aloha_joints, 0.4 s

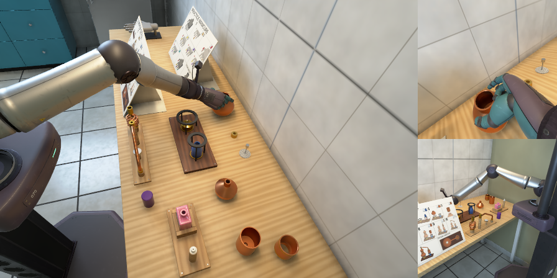R joints -35 80 22 55 58 -41 8, 673 506 86, 47 66 -59, 81 -59 0, 50, tips 15 2 125, 15 91 125, 7 43 73, -10 40 66, -22 39 59. Torso joints 711. Base. Camera 504 -300 724, 10 65 -75, 99 -7 8
[-0.616, 1.401, 0.390, 0.961, 1.014, -0.721, 0.132, 0.52, 0.015, 0.002, 0.125, 0.015, 0.091, 0.125, 0.007, 0.043, 0.073, -0.010, 0.040, 0.066, -0.022, 0.039, 0.059, 0.711, 0.000, 0.000, 0.000]

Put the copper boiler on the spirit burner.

[-0.617, 1.405, 0.390, 0.955, 1.015, -0.720, 0.129, 0.44, 0.015, 0.006, 0.125, 0.015, 0.085, 0.125, 0.006, 0.043, 0.074, -0.010, 0.040, 0.066, -0.021, 0.039, 0.059, 0.711, 0.000, 0.000, 0.000]
